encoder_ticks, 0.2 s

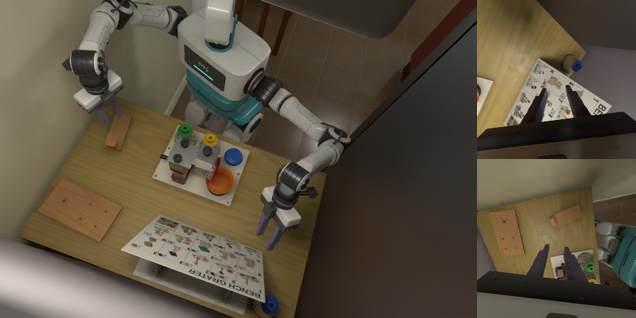R joints 128 4 -109 47 -51 105 -49, 519 -60 268, 0 0 -100, -100 -2 0, 38. L joints 148 77 -120 88 -95 93 -22, 481 562 235, 44 21 -87, 39 84 39, 48. Torso joints 330. Base. Camera 730 506 1171, -39 -17 -91, -64 76 13
3508,2090,811,2584,1464,3247,1491,38,3737,2923,687,3051,967,3110,1793,48,330,0,0,2048

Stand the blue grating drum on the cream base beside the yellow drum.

3508,2089,811,2583,1464,3247,1491,38,3702,2948,695,2982,941,3042,1884,48,330,0,0,2048
